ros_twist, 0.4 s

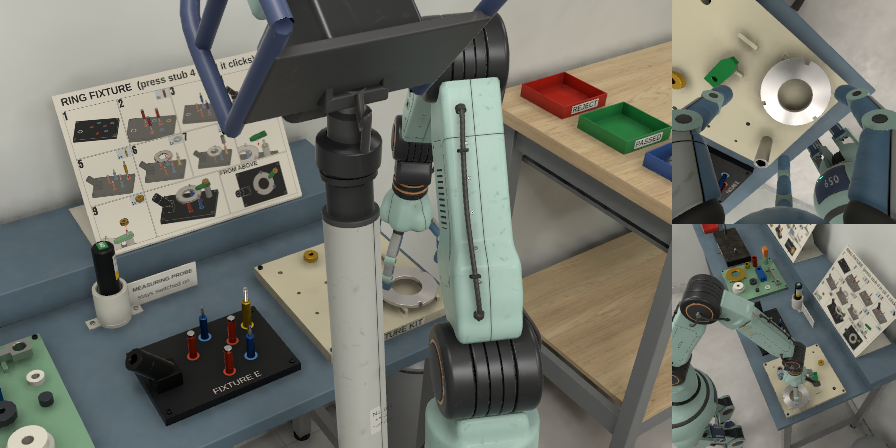R 383 -182 82, 7 0 -100, -99 -11 -7, 124, tips 0 -70 146, 61 35 147, -61 35 147. Base. Camera -555 562 978, 69 -45 -57, -53 -85 2

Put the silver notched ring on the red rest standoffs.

twist: {linear: {x: -0.009, y: -0.038, z: -0.071}, angular: {x: 0.02, y: 0.14, z: -0.09}}
gripper: {position: 0.124}
thumb: {thumb_x: 0.000, thumb_y: 0.000, thumb_z: 0.000}
index: {index_x: 0.000, index_y: 0.000, index_z: 0.000}
middle: {middle_x: 0.000, middle_y: 0.000, middle_z: 0.000}
cmd_vel: {linear: {x: 0.000, y: 0.000}, angular: {z: 0.000}}
